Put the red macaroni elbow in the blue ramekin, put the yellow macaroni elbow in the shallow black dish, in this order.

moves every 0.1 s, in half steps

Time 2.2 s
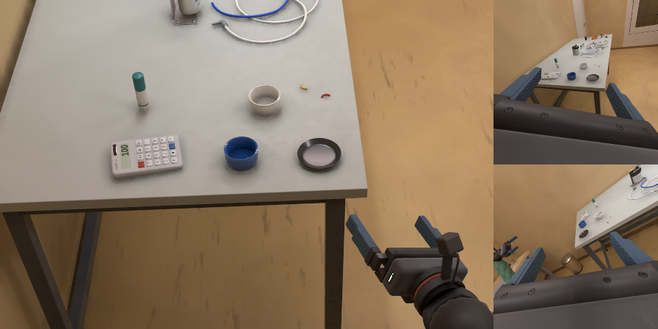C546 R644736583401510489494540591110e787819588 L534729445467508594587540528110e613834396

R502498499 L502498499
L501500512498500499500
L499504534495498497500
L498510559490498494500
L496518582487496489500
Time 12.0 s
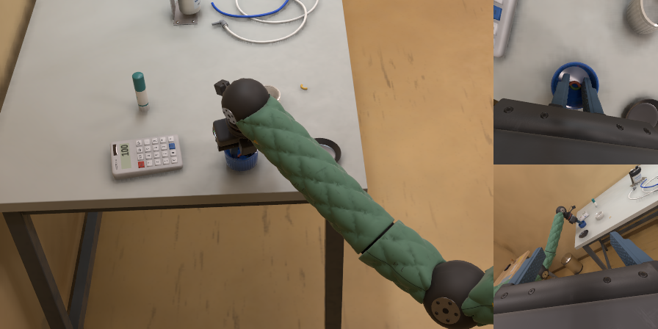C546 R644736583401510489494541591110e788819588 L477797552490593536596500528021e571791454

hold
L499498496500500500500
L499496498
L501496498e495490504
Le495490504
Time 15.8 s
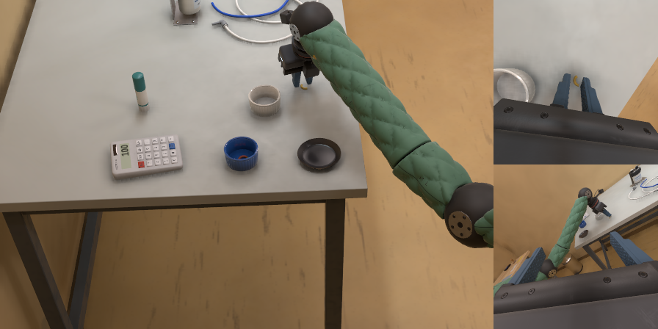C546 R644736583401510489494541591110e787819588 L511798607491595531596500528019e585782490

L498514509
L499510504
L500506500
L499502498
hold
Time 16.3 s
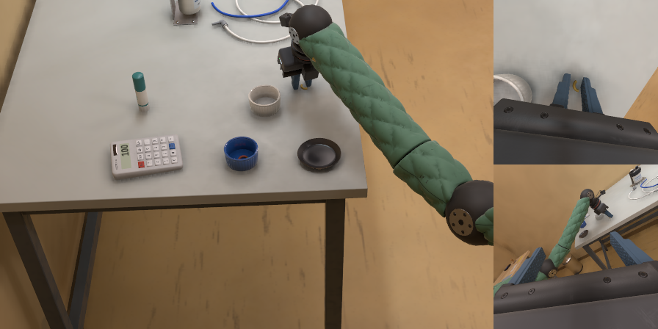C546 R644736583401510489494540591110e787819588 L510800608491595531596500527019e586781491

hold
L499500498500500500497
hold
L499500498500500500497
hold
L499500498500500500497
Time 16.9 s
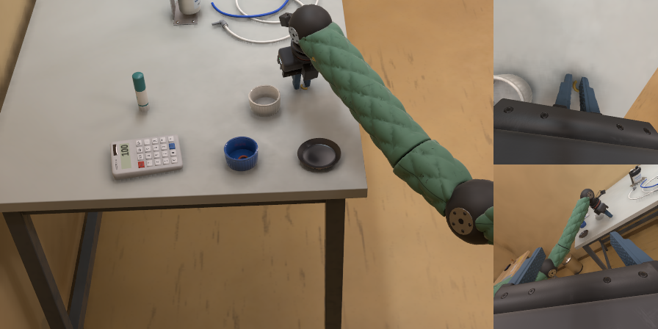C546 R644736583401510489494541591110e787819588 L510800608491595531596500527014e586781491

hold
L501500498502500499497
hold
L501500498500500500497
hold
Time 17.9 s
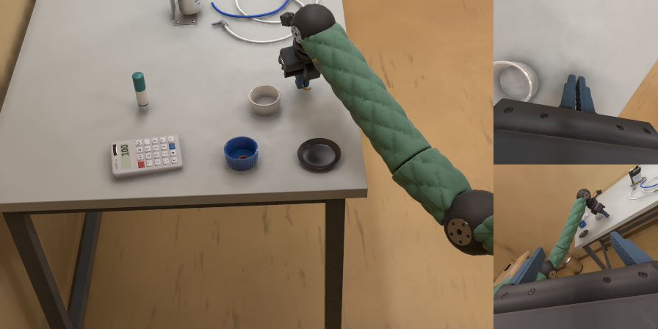C546 R644736583401510489494541591110e787819588 L511796602489594531595501531004e584786486

L509476406500488500500
L510482402500488500500
L510488404499488498500e498544442
L509492400499486498500e505546445
L509494398500486500500e521550457
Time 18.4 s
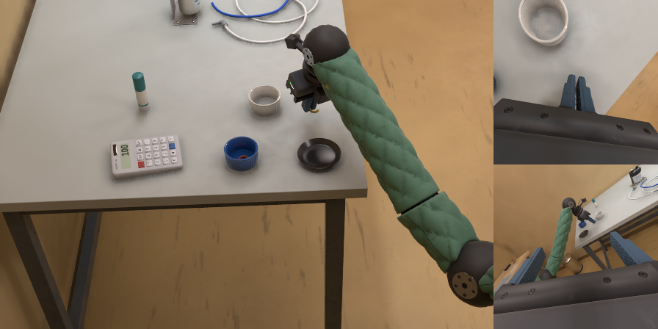C546 R644736583401510489494541591110e787819588 L513792577485594531591500542004e585800469

L509496400500488500500e532550468
L508498410500488500500e533542476
L507500421500488500500e530538481
L504502441500490500500e522526490
L503504458499492498500e517518495
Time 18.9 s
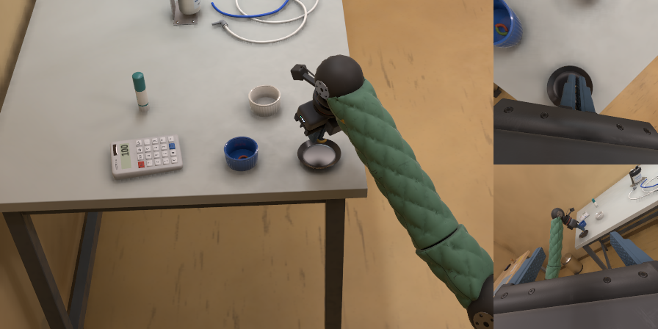C546 R644736583401510489494541591110e787819588 L515792555481593530586500552004e594813461

L502502479
L500500492
hold
hold
L501496498
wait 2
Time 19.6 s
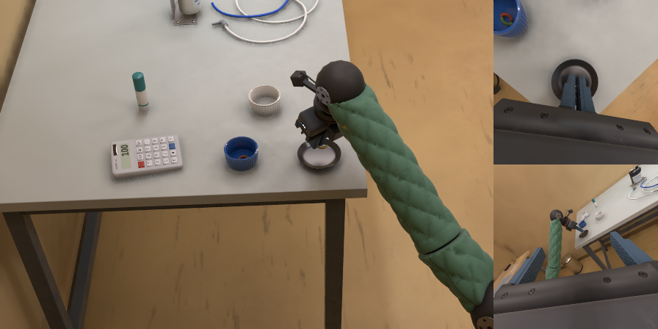C546 R644736583401510489494541591110e787819588 L515792552482594529585500553004e595814460

L502498499
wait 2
L501496498
hold
L499504498e510502512
L499516498e525508524
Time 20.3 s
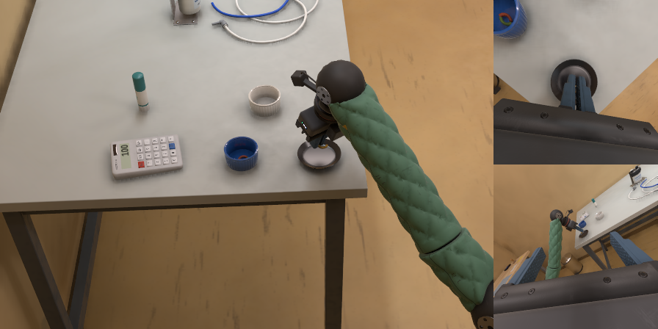C546 R644736583401510489494541591110e787819588 L515793552482594530585500553004e596814461

L499524498e533512528
L499522498e527510521
L499516498e522508519
L499508496e518504520
L501502498501500502510e511500518
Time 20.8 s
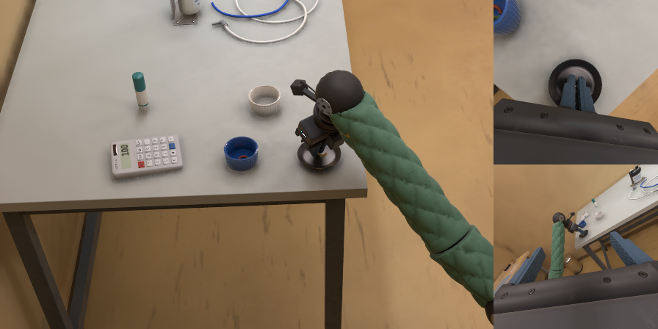C546 R644736583401510489494541591110e787819588 L515798552482594530585500553004e603817467

hold
hold
L499496496
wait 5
L499498496
hold
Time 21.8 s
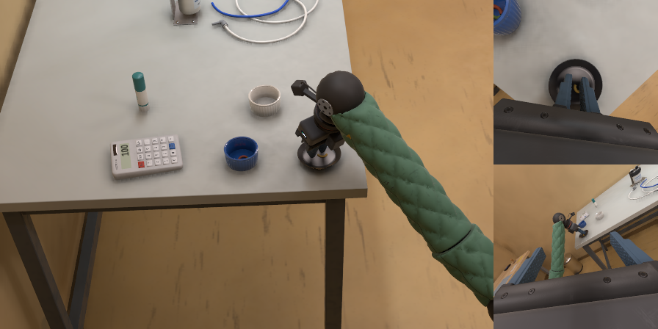C546 R644736583401510489494541591110e787819588 L515799552481594530585500553014e604818467

hold
hold
L501480498e505488526
L501460498e514482550
L507434496e526474576
L511426488500500500540e532470584
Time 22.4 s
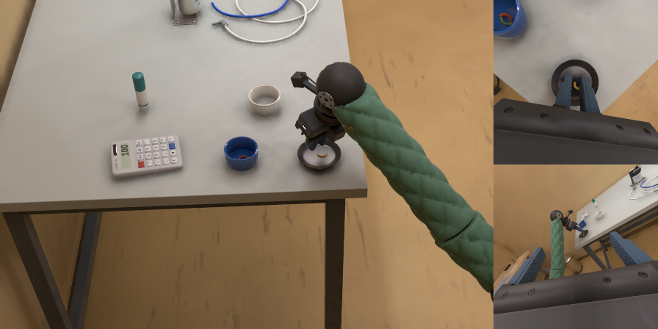C546 R644736583401510489494541591110e787819588 L515791552481594530585500553014e607815476

L511440488500500500540e527474565
L509468489500498500540e517484537
L504474491501498502538e535478559
L504474491e571460605
L512482492e576454605
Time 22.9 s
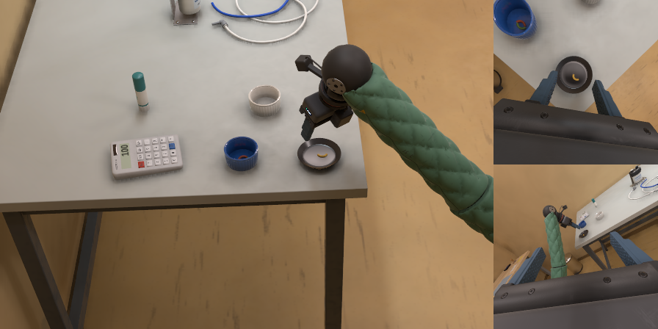C546 R644736583401510489494540591110e787819588 L517780549481593531584500554060e619808496

L515486494e544472558
L510484491e512486520
L503490489e499494504
L500494494e499494504
hold
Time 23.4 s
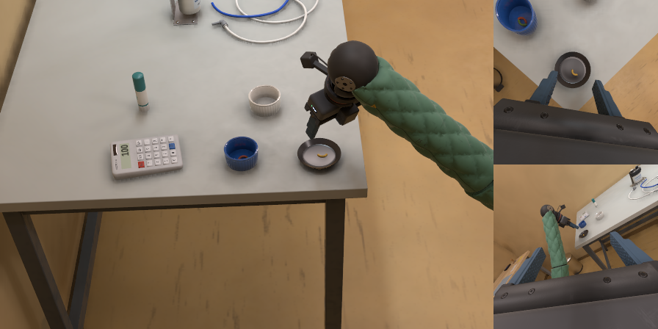C546 R644736583401510489494540591110e787819588 L519778548480593531584500554060e625804504

hold
hold
L501496498
hold
hold
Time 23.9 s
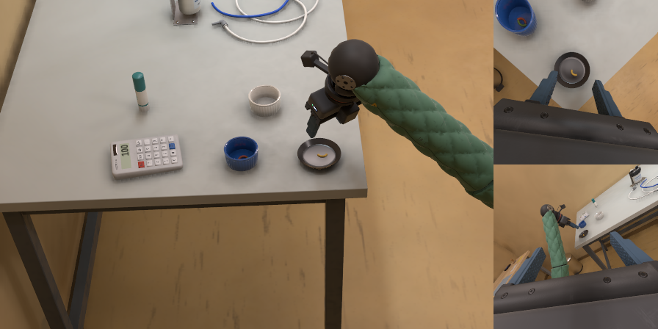C546 R644736583401510489494541591110e787819588 L520778549480593530584500554060e625804504

hold
hold
hold
hold
hold
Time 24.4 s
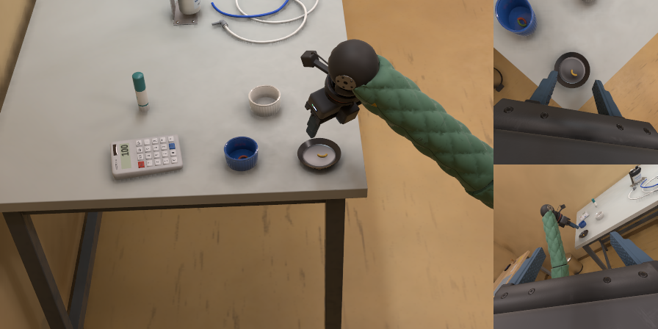C546 R644736583401510489494541591110e787819588 L520778549480593530584500554060e625804504

done
